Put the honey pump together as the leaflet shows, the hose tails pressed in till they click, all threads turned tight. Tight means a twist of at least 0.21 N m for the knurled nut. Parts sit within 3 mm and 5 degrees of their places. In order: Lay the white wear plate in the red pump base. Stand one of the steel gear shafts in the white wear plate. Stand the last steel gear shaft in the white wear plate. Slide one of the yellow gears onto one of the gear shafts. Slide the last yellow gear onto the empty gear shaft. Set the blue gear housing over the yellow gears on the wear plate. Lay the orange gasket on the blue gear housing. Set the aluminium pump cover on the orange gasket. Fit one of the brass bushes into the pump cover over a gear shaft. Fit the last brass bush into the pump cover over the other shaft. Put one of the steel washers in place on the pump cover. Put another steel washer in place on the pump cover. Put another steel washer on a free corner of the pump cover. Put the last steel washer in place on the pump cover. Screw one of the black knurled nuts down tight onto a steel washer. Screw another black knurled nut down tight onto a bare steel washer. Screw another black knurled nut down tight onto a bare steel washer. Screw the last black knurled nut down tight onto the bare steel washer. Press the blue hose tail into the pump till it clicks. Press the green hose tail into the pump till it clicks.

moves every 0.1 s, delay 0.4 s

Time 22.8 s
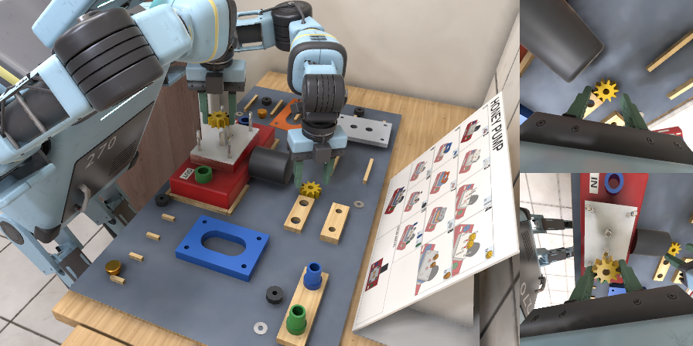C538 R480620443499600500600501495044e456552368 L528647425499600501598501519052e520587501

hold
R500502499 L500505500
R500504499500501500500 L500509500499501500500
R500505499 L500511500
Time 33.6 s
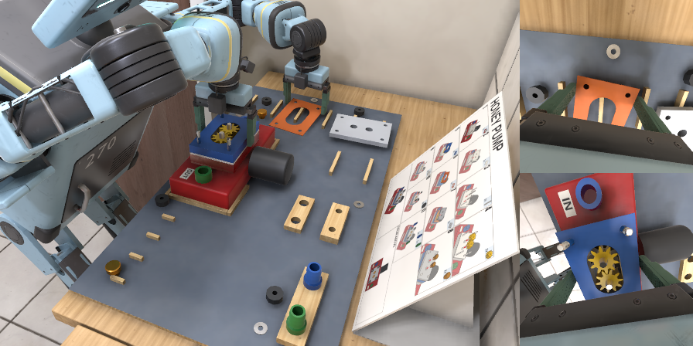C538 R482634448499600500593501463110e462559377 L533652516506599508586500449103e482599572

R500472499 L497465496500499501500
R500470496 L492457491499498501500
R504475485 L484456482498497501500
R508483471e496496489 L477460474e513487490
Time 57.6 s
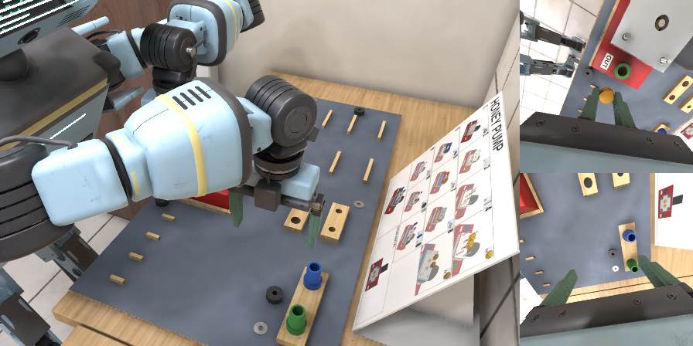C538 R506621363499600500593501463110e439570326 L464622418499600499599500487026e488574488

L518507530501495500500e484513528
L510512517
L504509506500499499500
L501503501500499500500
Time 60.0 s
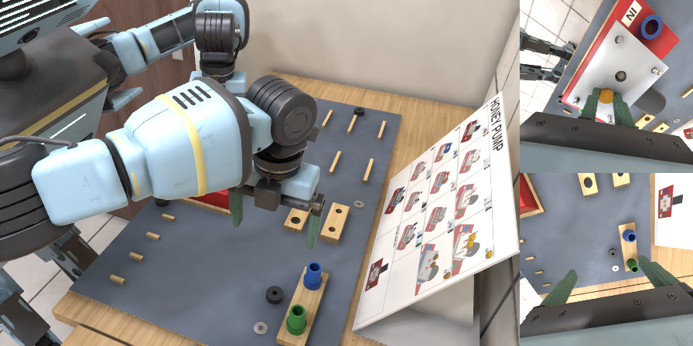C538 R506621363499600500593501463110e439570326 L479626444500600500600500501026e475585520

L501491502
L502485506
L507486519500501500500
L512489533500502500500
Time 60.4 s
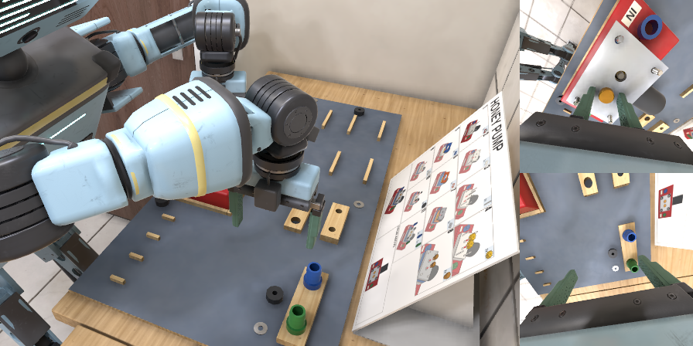C538 R506621363499600500593501463110e439570326 L479626444500600500600500501040e475585520

L515493542501502500500
L517497546501502500500
L517501546500503500500
L517504546
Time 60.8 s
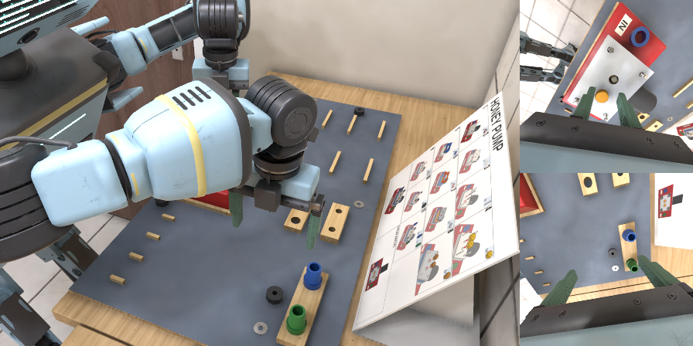C538 R506621363499600500593501463110e439570326 L481621450500600500600500500040e473585522

L517507546501502500500
L517509546501502500500
L516513544501503500500
L516517543
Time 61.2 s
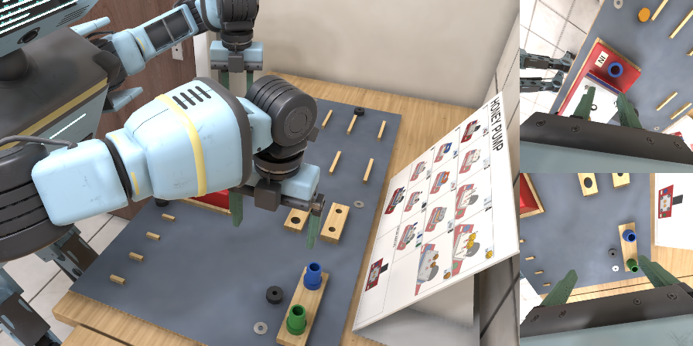C538 R506621363499600500593501463110e439570326 L488620469500600499600500496040e461591534

L515523541500502499500e478511511
L514528537500502499500e480511510
L511534531500503500500e483509507
Re501500500 L509537523e486506505
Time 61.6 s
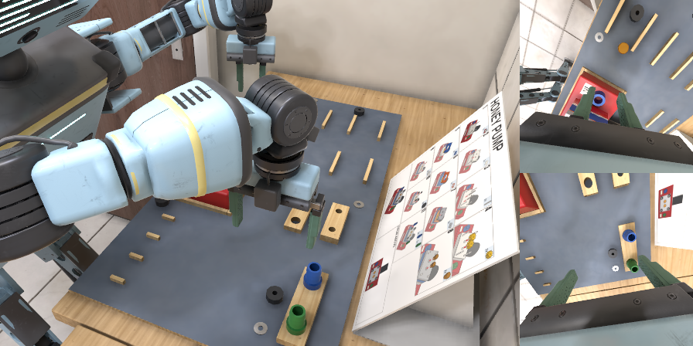C538 R506621363499600500593501463110e439570326 L496624489499600500600501492040e449596542

L505533513501502499500
L502524505
L500514501
hold
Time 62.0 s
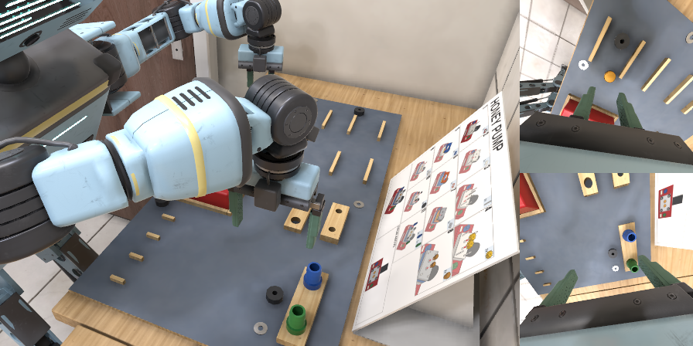C538 R506621363499600500593501463110e439571326 L501638504499600500599501489040e440600546

hold
hold
L500503500
L500507500
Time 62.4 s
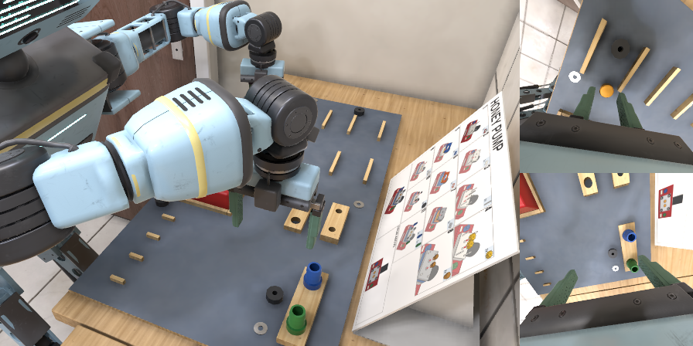C538 R506621363499600500593501463110e440571326 L502647506500600500599500487040e437602547

L500511500
L500513500
L500509500
hold
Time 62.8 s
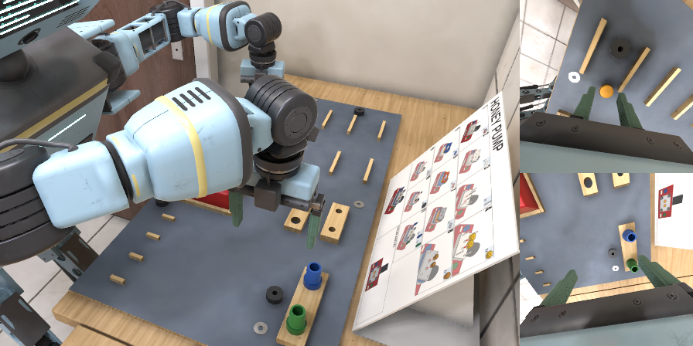C538 R506621363499600500593501463110e440571326 L502647506500600500599500487040e437602547

hold
L500501500500500501479
hold
hold
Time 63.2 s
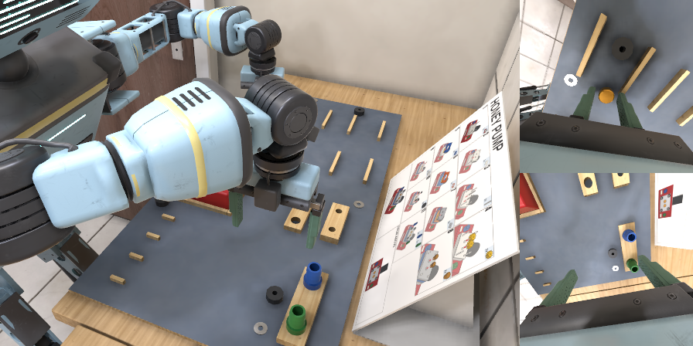C538 R506621363499600500593501463110e440571326 L502651506500600500599500487040e437602547

hold
hold
L500500500500500500493
L500494500
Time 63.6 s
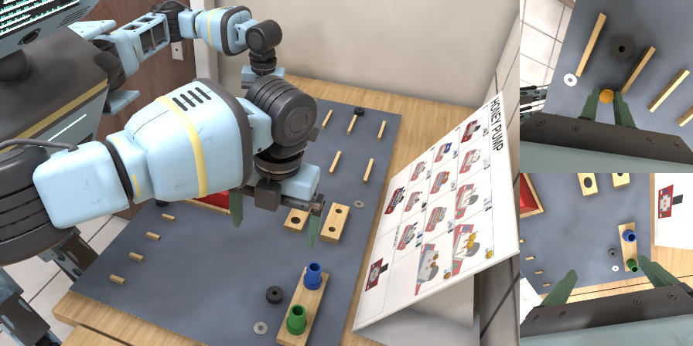C538 R506621363499600500593501463110e440571326 L502651506500600500599500487026e437602547

L500484500
L498476496
L495472488500499500500
L492470477500498500500
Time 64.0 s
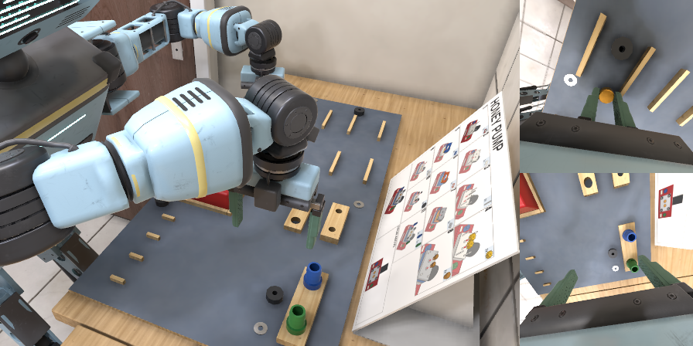C538 R506621363499600500593501463110e440571326 L502651506500600500599500487026e437602547

L489470466500497500500
L486471461500497501500
L485472458500497501500
L484474457500497500500
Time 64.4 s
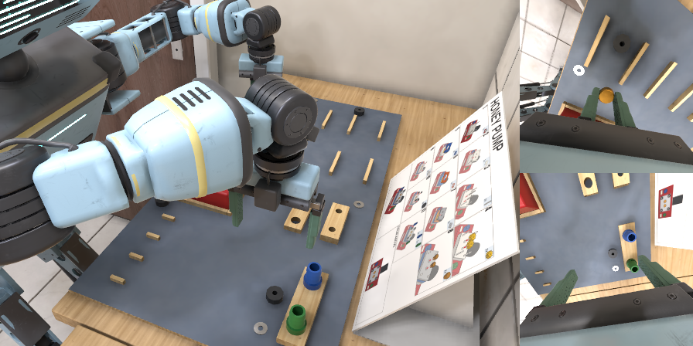C538 R506621363499600500593501463110e440571326 L501641503500600500599500489026e438601546

L484475457500498500500
L484477456499498501500e529484481
L484480454499497501500e530480477
L484486454500497500500e530481476
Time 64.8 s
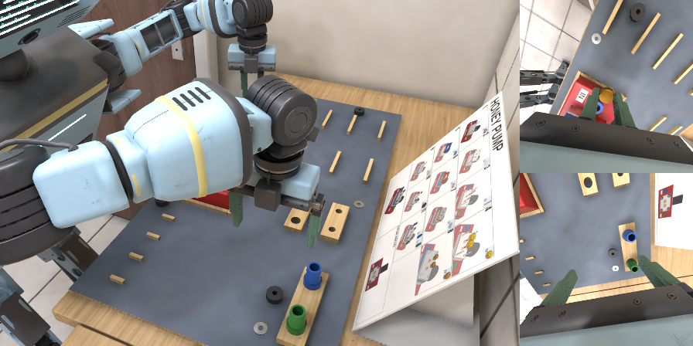C538 R506621363499600500593501463110e440571326 L495628486500600501600500493026e447598543

L484493455500497500500e529483473
L487502464e521488479
L492512479500498500500
L497514492
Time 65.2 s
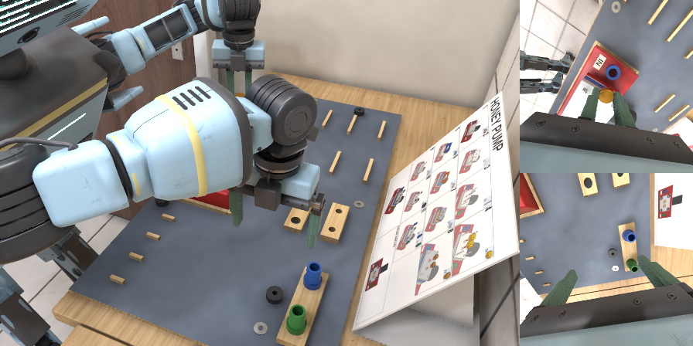C538 R506622363499600500593501463110e440571326 L488619466500600501600500497026e460591535

hold
L500502500
hold
hold
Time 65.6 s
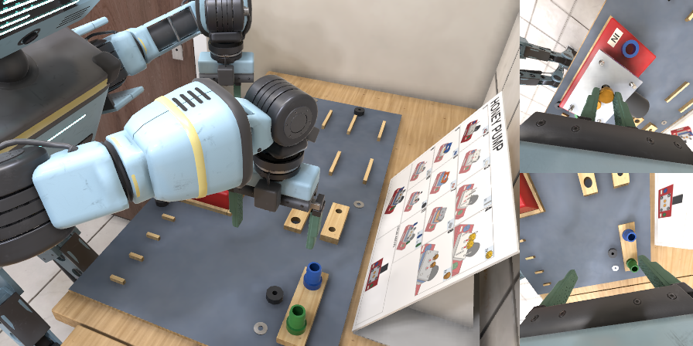C538 R506621363499600500593501463110e440571326 L483621453500600502600500501026e470586526

L501501500
L501503501
L500505501
L500505500499500500500
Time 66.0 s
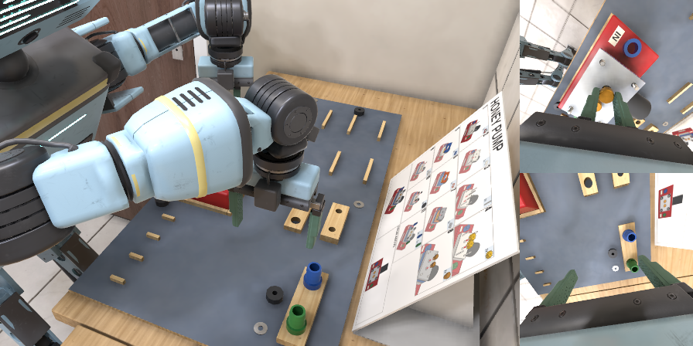C538 R506621363499600500593501463110e440571326 L483622453500600501600500501026e470586526

hold
hold
L500500500
hold
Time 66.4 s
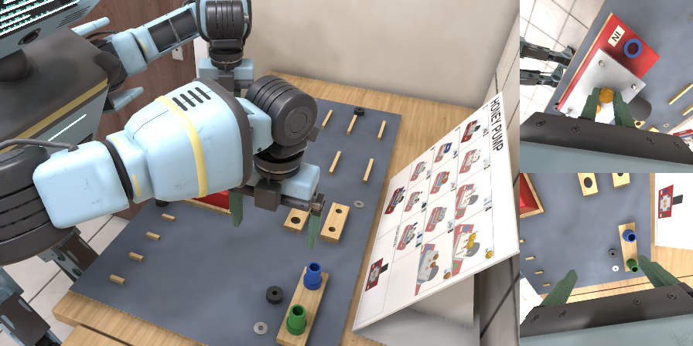C538 R506621363499600500593501463110e440571326 L483624453500600501600500501026e470587526

hold
L500502500
L500505500
L500505500
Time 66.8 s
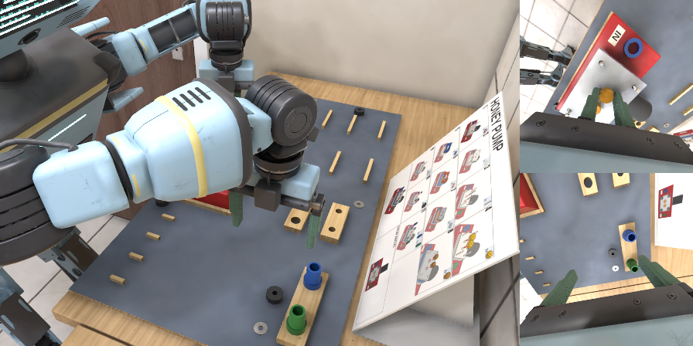C538 R506621363499600500593501463110e440571326 L483624453500600500600500501026e469587527

L500504500
hold
hold
L500500500500500500510
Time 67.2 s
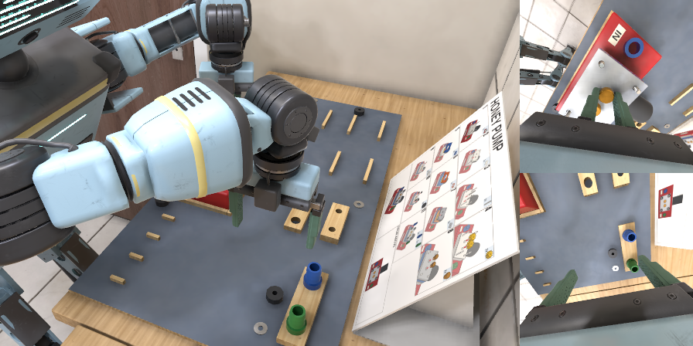C538 R506621363499600500593501463110e440571326 L483625453500600500600500501026e469588527

L500499500
hold
L500497500
L500488501500501500500
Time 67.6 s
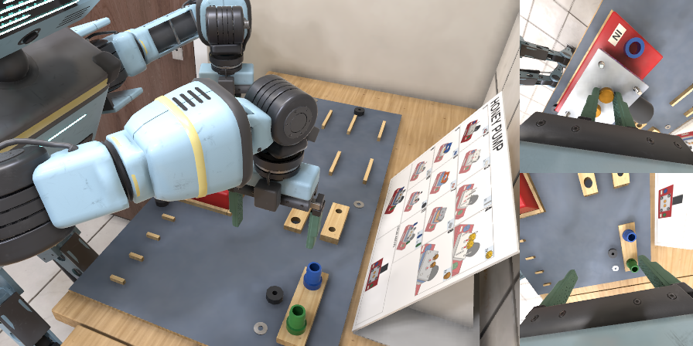C538 R506621363499600500593501463110e440571326 L483626453500600500600500501026e469588527

L500480504500504500500
L501479515500507500500
L502483529500509500500
L502496540500511500500
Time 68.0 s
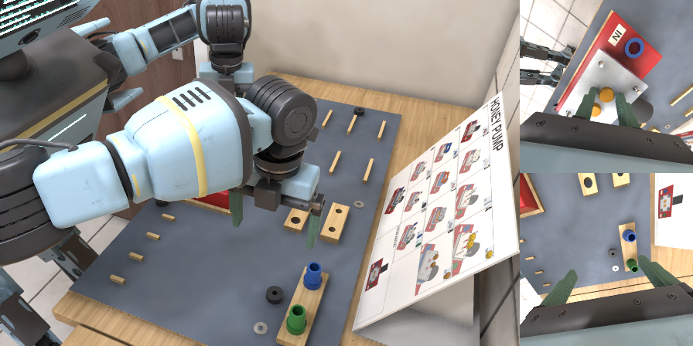C538 R506621363499600500593501463110e440571326 L483625453500600500600500500036e469588527

L502510547500513500500
L502519547501513500500
L502523545501513500500
L503526543500513500500
